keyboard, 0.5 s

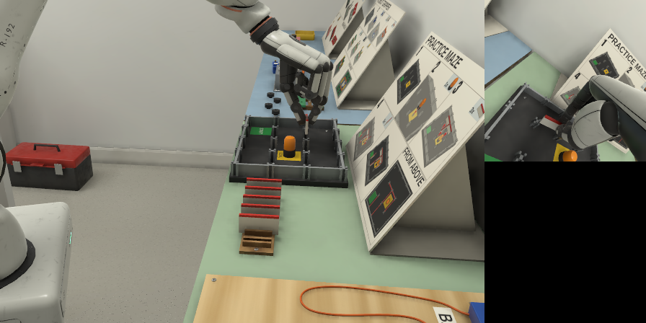R 143 361 1037, 7 99 -11, 98 -8 -17, 0, tips 21 56 176, 23 77 178, 9 64 89, -14 60 80, -31 59 72. Camera 442, 0 41 91, 100 -1 0

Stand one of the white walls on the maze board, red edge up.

> f8 w2 i2
